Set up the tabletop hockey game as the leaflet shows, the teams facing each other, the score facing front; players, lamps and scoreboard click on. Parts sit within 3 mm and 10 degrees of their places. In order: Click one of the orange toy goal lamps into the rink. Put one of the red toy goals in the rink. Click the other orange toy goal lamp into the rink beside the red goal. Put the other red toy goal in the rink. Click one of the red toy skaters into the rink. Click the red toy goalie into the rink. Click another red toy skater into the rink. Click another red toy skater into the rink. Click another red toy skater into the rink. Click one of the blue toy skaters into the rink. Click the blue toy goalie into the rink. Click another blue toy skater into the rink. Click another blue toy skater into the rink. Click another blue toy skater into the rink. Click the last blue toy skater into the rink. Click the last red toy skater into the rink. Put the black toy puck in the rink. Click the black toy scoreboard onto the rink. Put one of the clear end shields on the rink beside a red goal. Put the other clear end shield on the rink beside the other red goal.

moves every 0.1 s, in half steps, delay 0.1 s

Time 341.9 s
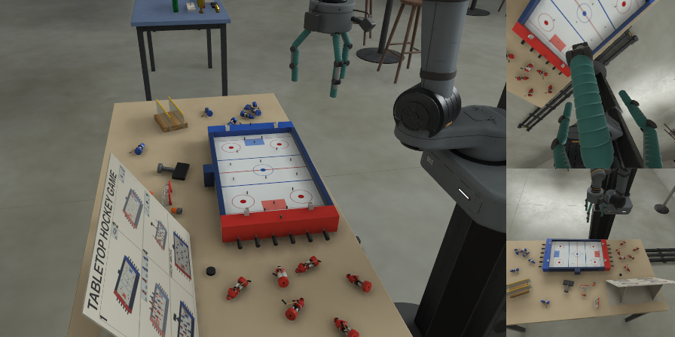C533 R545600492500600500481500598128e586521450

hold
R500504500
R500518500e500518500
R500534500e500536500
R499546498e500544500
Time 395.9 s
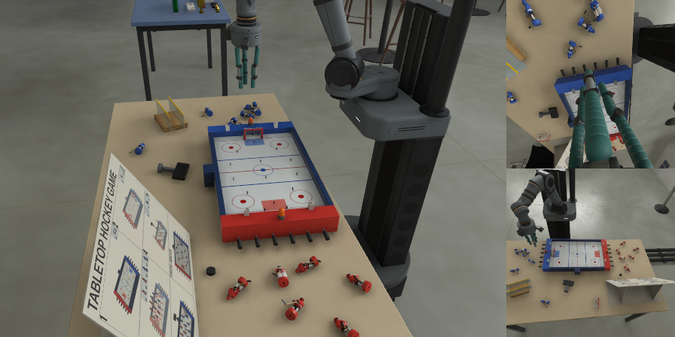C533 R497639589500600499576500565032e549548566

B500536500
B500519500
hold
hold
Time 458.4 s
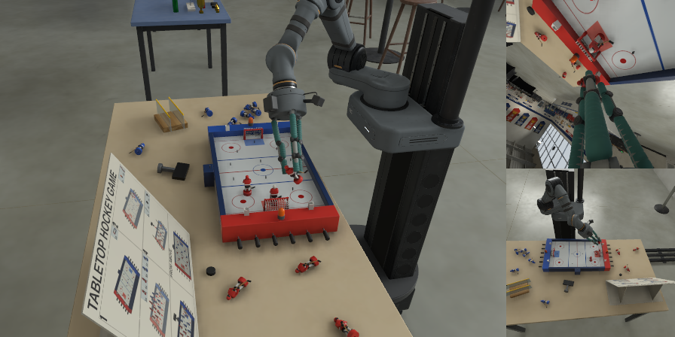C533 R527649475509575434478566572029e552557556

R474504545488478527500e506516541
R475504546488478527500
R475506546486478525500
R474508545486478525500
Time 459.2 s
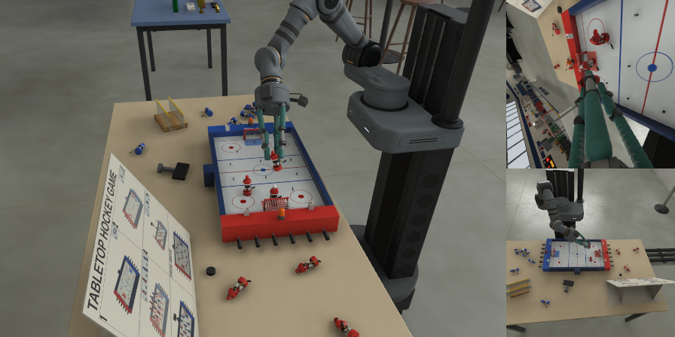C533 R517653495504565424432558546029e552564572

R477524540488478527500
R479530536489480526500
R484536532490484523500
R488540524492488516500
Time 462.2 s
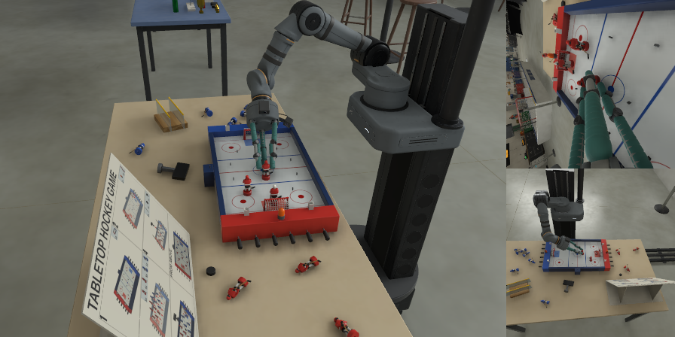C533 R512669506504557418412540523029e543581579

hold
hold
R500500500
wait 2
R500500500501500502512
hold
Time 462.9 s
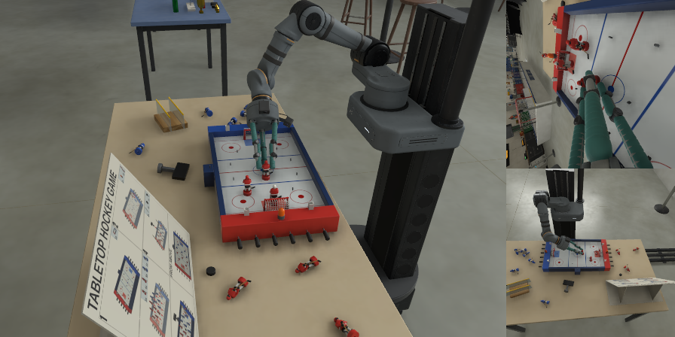C533 R512669506504557418412540524030e543581579

hold
R500500500
R499492508
R499478526
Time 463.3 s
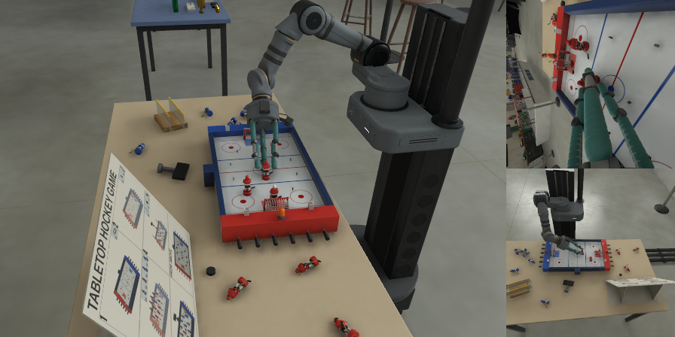C533 R512669507504557418411540524041e543580579

R500458530500498500495
R503442518498492504500
R510434487497486510500
R517432457498480514500
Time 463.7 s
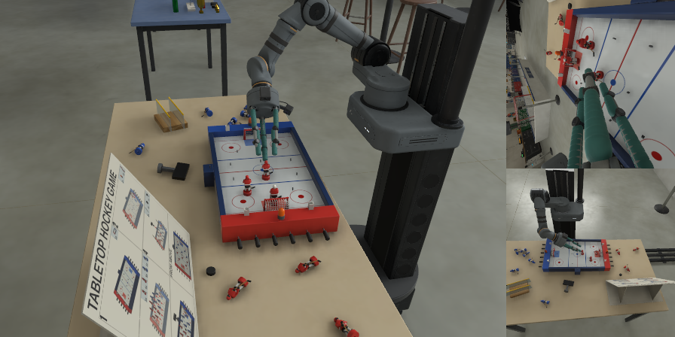C533 R512659511505557418410537521037e546574583

R525438431498476517500
R528452414498476517500
R528466404496476518500
R527474400496476518500
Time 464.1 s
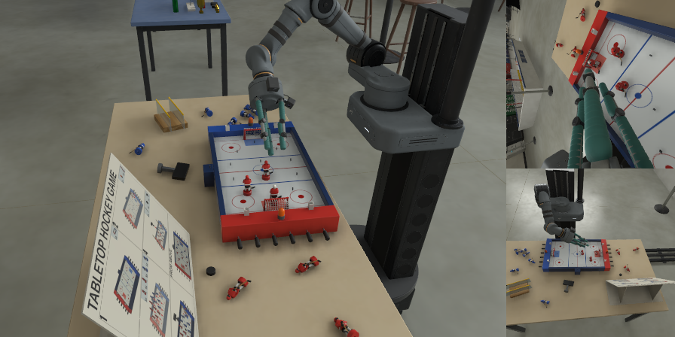C533 R517647495512557419403526504037e549568577

R528482398496476518500
R528488398494476519500
R527494397494478519500
R529496396496478518500
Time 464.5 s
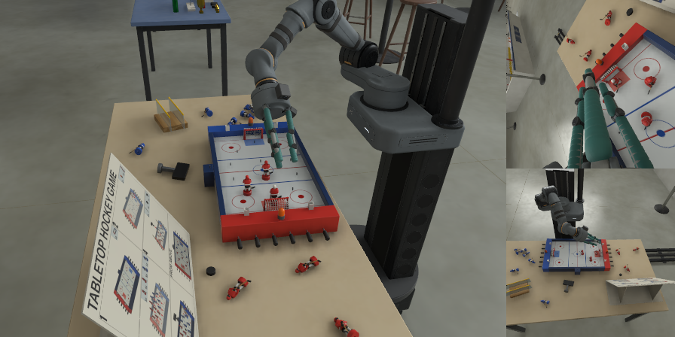C533 R522643473519557420402512485037e548569564

R529500396496478518500
R526504398494478519500
R527508400494478519500
R527510400494478519500
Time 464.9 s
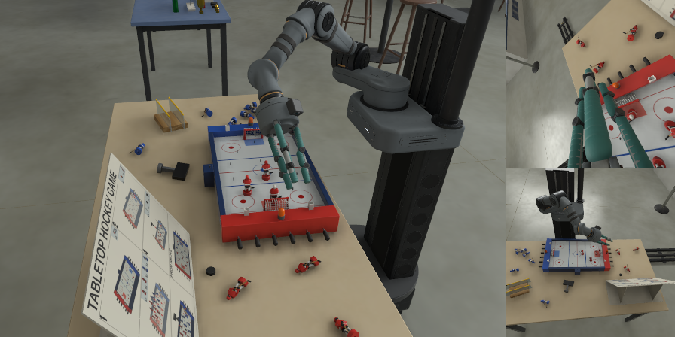C533 R527643450525559423406498467037e544574548

R527512397496478518500
R526516398496478518500
R526522398494478519500
R527526400494478519500
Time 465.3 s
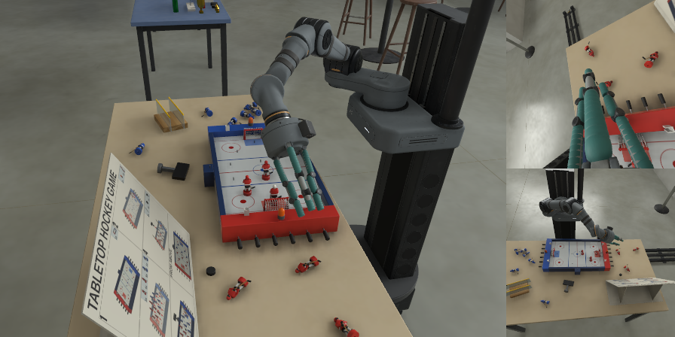C533 R533646427531561427414485451037e541581530

R526530402494478519500
R525536404494478519500
R525542406494480519500
R527550410494480519500
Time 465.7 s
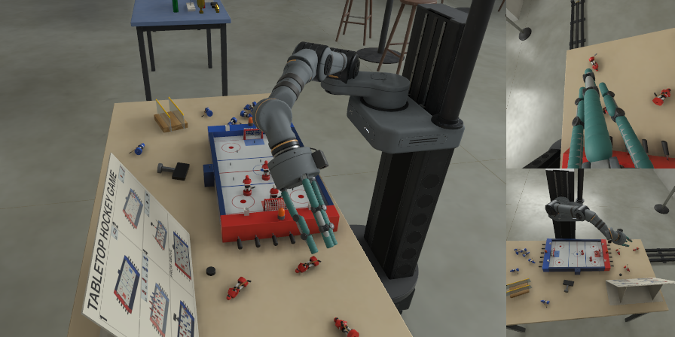C533 R538653405536564432428473436037e539591509

R526558418496482518500
R523564428496486515500
R516558445496490511500
R509546466
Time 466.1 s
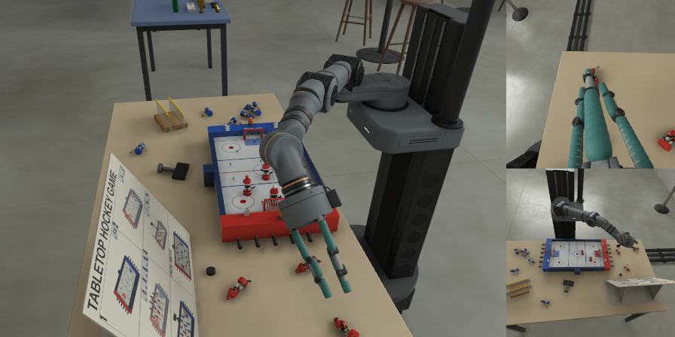C533 R544666388538567436441464427037e541603489

R502528483
R498512494
hold
hold
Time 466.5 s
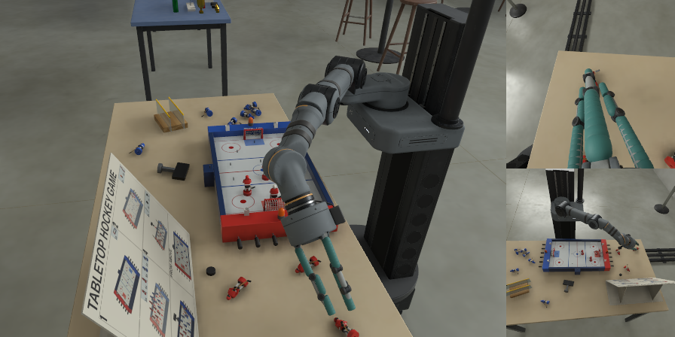C533 R545671385537567436442463427037e542609484

R498502501500500500500
hold
hold
R501516494
R503532490500498500500
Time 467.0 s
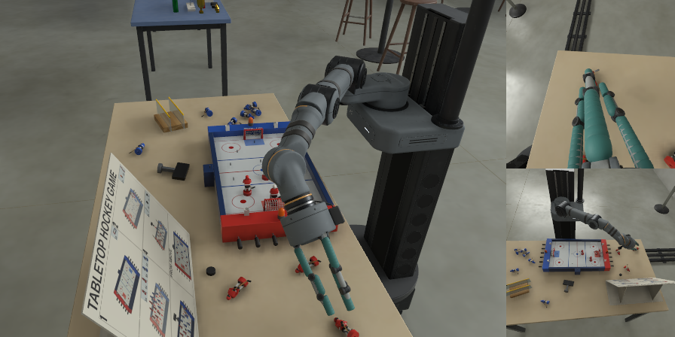C533 R545671385537567436442462428037e542609484

R506538488
R506534488
R506522491
R502512493500500500488
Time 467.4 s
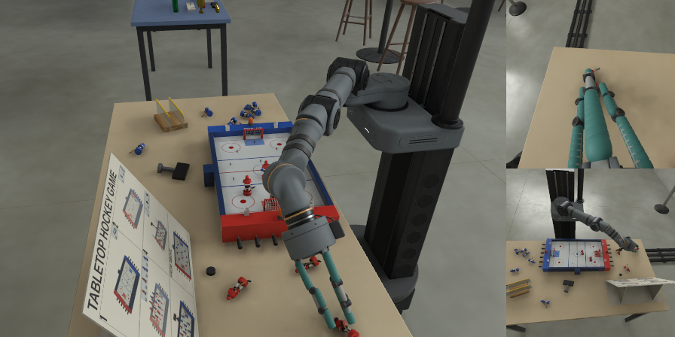C533 R546679382538567436443463427037e542615481

R502506496
R500504497
hold
hold
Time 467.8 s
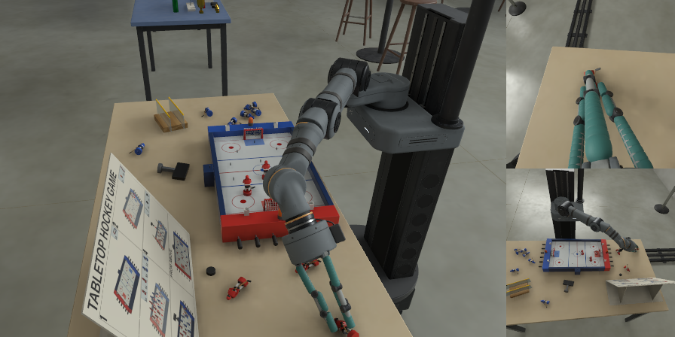C533 R546680381538567436443463427030e543617480

hold
R500500500500500500492
hold
R500496500
R500484500
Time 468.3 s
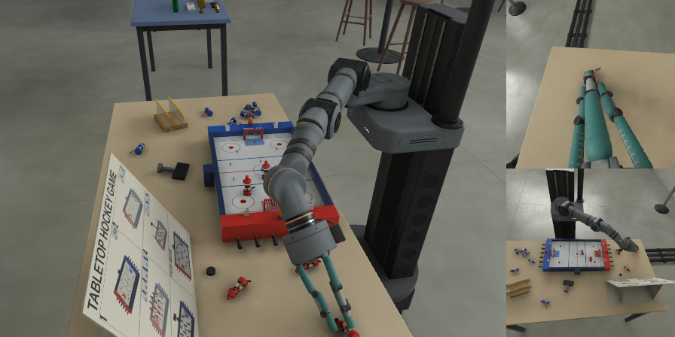C533 R546680381538567436443463427029e543617480

R500470500
R501468502
R501472502
R500486500
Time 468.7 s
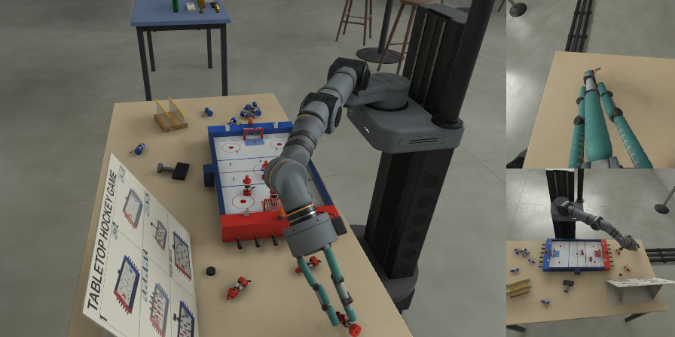C533 R546674381538567436443463427029e543613480

hold
hold
hold
R496470508502504496500
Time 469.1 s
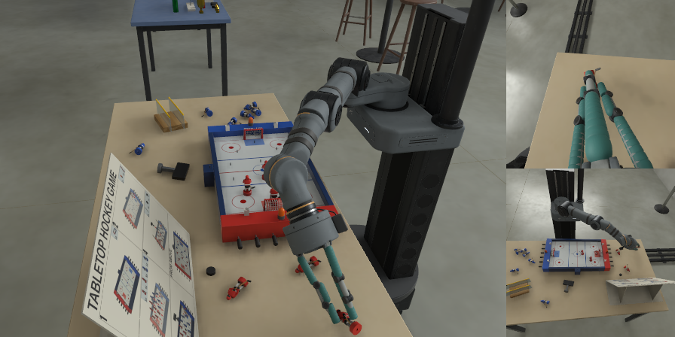C533 R546673381538567436443463427029e543612480

R490442517504510492500
R486436528508516487500
R487446530511520482500
R484454529513522478500
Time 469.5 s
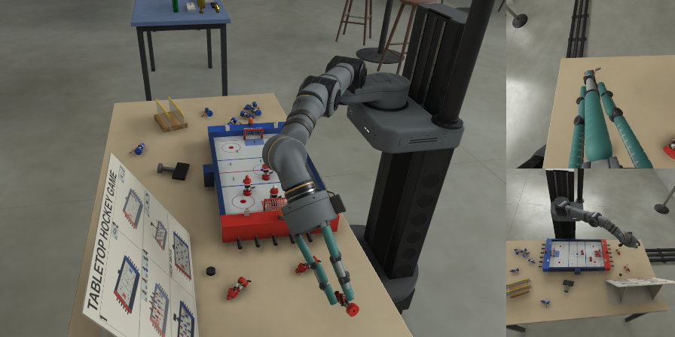C533 R544662385537566435433470432029e542604485

R484460532513524478500
R482464536513524478500
R482468539513524478500
R479472541515526476500
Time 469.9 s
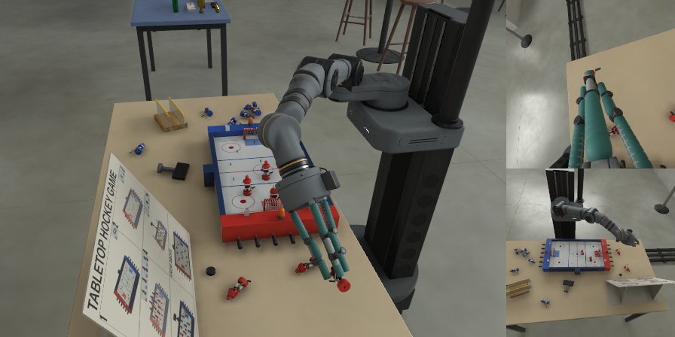C533 R540653393536566434418488444029e540595492

R480474543514526475500
R478476544512524476500
R477478545513524478500
R477482545515526476500
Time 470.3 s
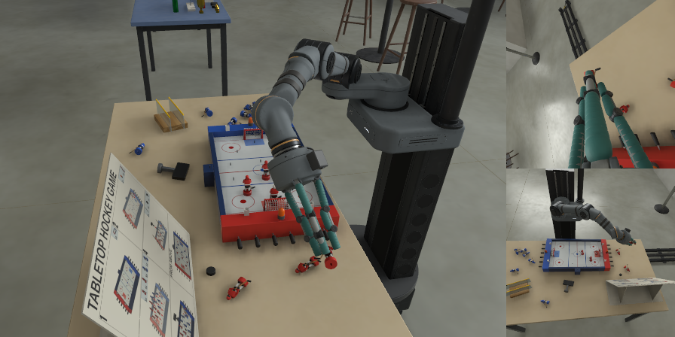C533 R536648402534565433408509462029e539587501

R477482545515524476500
R475484546515524476500
R475486546513526478500
R477488545513526478500
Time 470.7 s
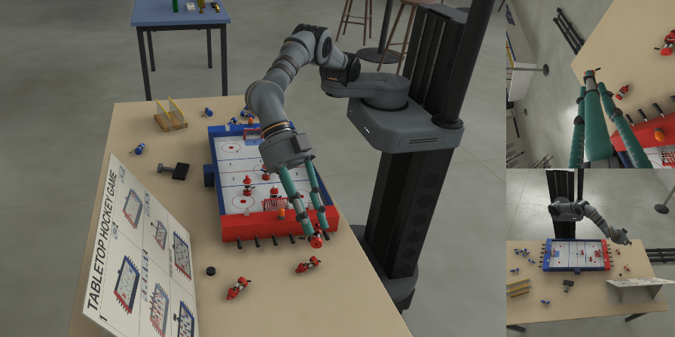C533 R531644413533566432406529482029e537580510

R476488548515524476500
R475490549515524476500
R473490548513526478500
R476492548513526478500
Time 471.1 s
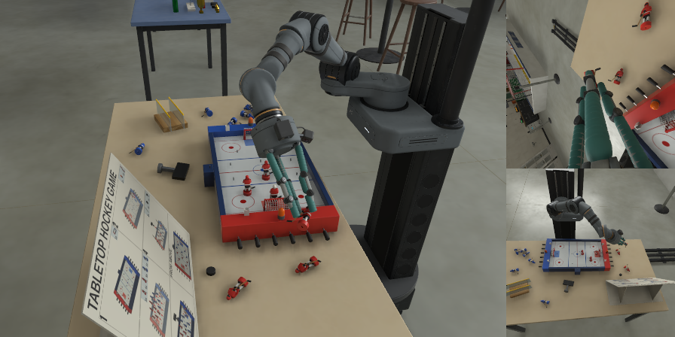C533 R526642423531566432411546504029e536574518

R476492548513526478500
R473494548512526476500
R473494548512524476500
R473496548512524476500
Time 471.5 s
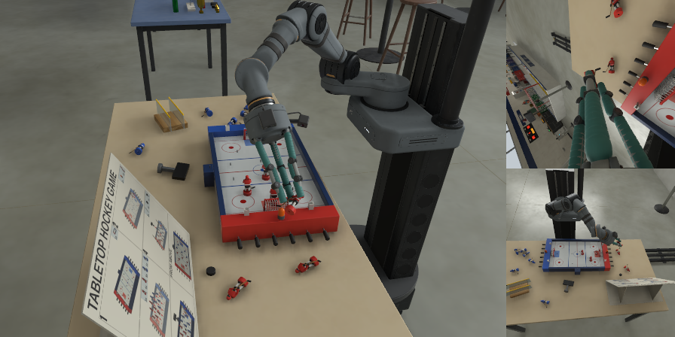C533 R521640434529567431424560526029e535570526

R476498548511524474500
R476498548511526474500
R475498549509526476500
R475498549508526474500
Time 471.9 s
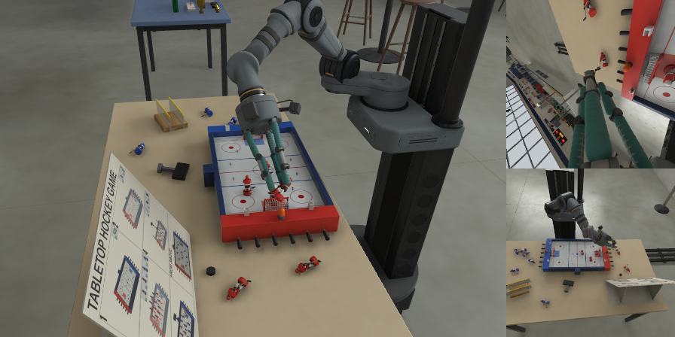C533 R516639445528566430443570543029e534567533

R476498548507524472500
R475500546506524475500
R475502546506526475500
R473502548505526474500
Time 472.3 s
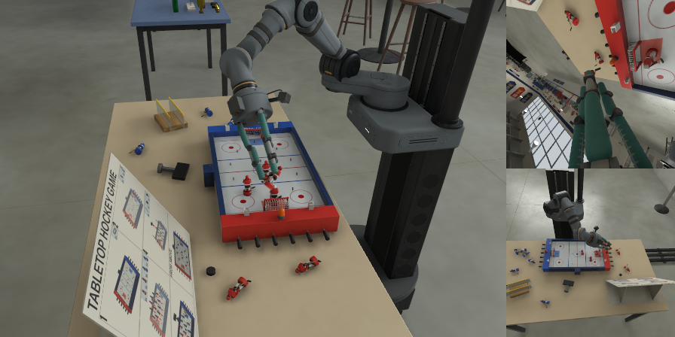C533 R511639456527563428468577555029e532565541

R475504549505524474500
R475506549505524474500
R475506546508526474500
R475506546508526474500
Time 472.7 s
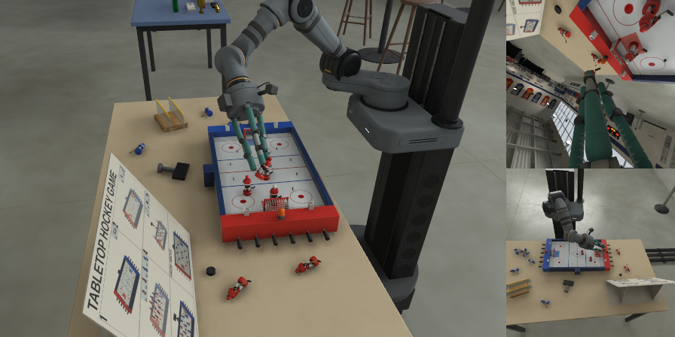C533 R505640467525560424495579561029e530564548

R475508546506526475500
R473510548505526474500
R475512549505524474500
R475514546506524475500
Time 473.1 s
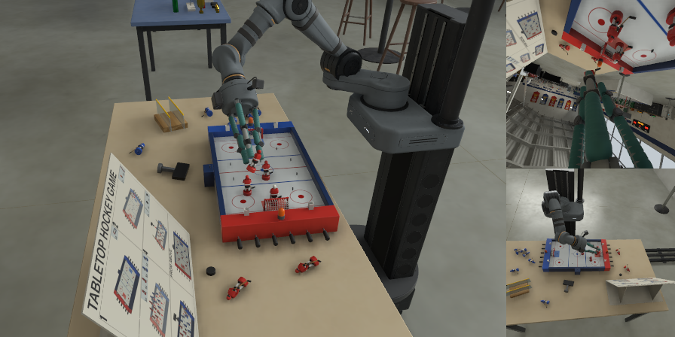C533 R500642477522559422524574562029e528564555

R475516546508526474500
R477516545508526474500
R477518545506526475500
R475522544505526474500
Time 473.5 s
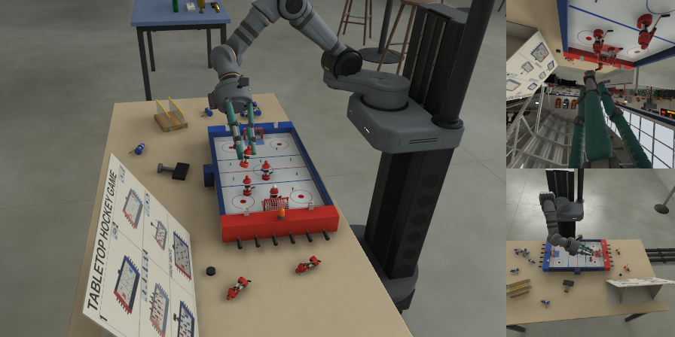C533 R495645488518558421549564558029e526565561

R477526542505526474500
R477530540506526475500
R479532538506526475500
R479540536506522478500
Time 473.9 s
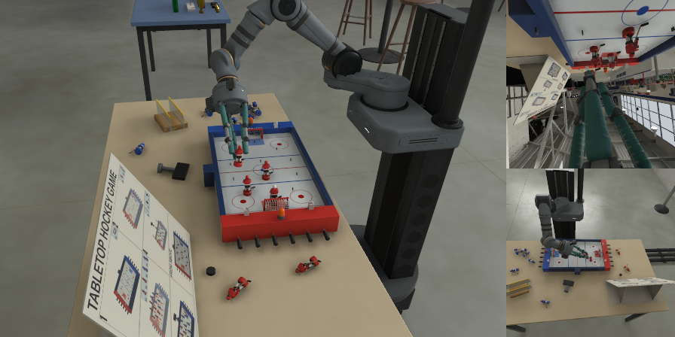C533 R491651497513558419572551548029e523567566

R483550533505518484500
R486552525503512490500
R492548516502506496500
R496534508
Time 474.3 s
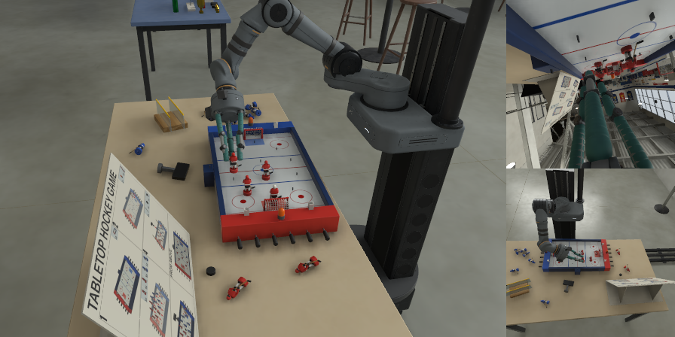C533 R488662504510558419582541540029e518572570

R498520501
R500508500
hold
R500500500
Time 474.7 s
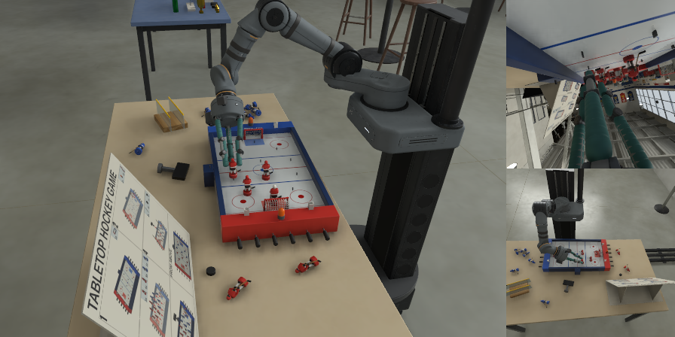C533 R487665504510558419582541540029e515576570

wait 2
R502502499
R502506499500502500500
R502510499
R501510502500500500490
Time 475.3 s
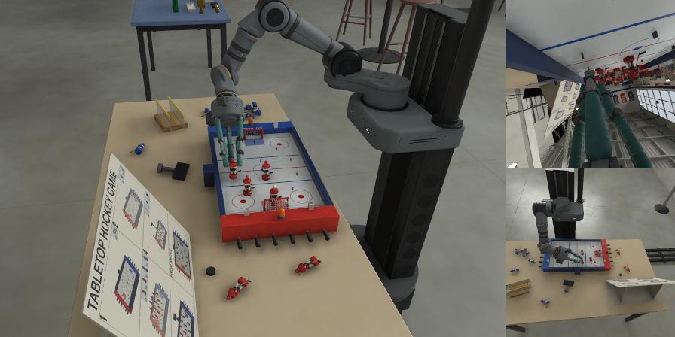C533 R487666504510558419582541539029e515576570

R501510502
R500510500
R500508500
R500506500
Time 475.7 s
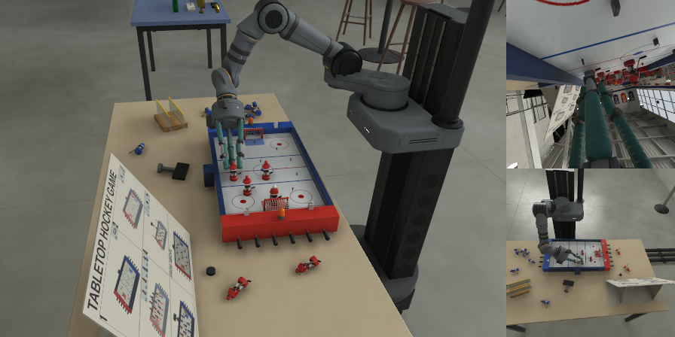C533 R488668504510558419582541539029e515577570

R500510500
R500512500
R500512500
R500514500
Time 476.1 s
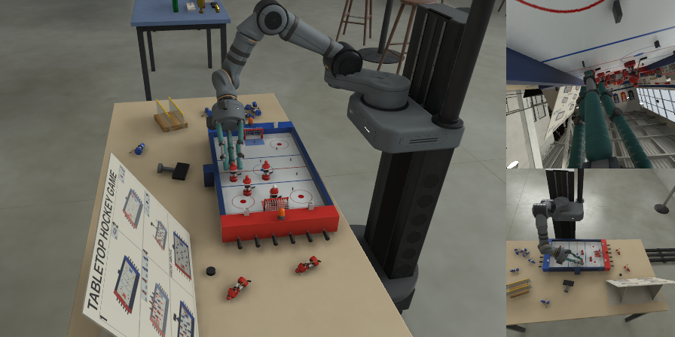C533 R488669504510557419582541539029e514578570

R500516500
R497502500500500500500
R499502498503500500500
hold
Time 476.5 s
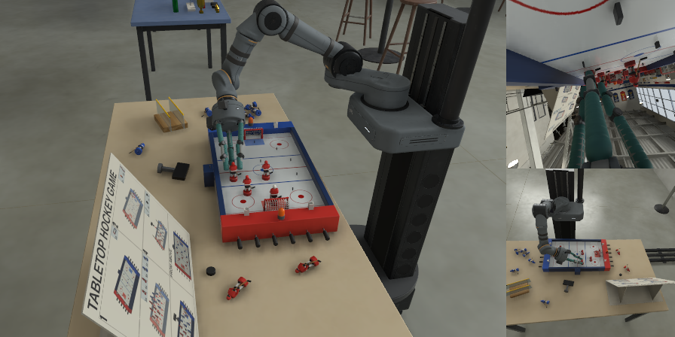C533 R488669504510557418582542538029e514579570

hold
hold
hold
R500502500502500499504
hold
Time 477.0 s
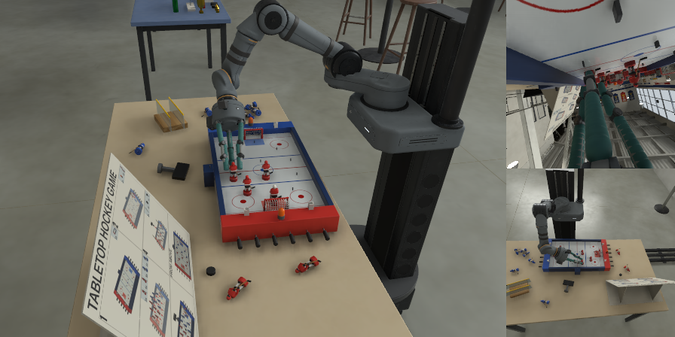C533 R488669504509557419582541539029e514578570

R500500500
hold
hold
R500500500500500500511
hold
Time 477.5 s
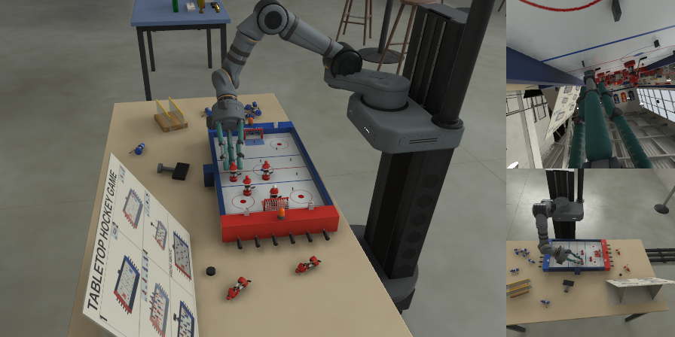C533 R488669504510558419583541539029e514578570

hold
hold
R498492507
R497474520
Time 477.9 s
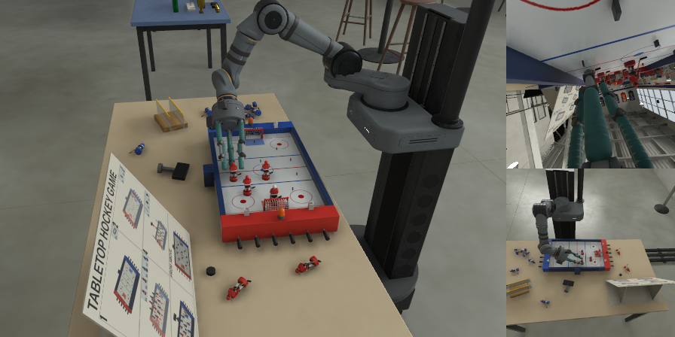C533 R488669504510558419583541539040e514578570

R496452525
R498432521
R498420511
R500414503
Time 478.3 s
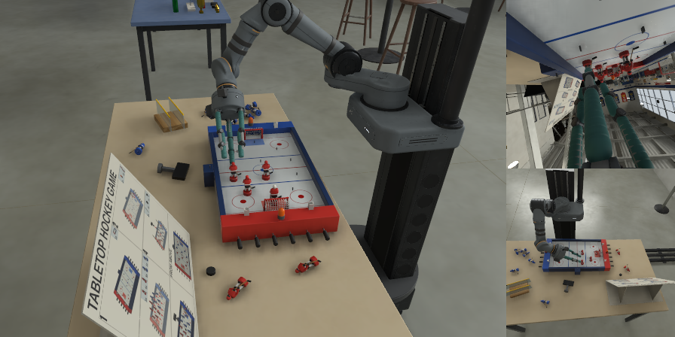C533 R487659509509558419583541539041e519571573

R500424500
R500444500
R499470498
R500488497
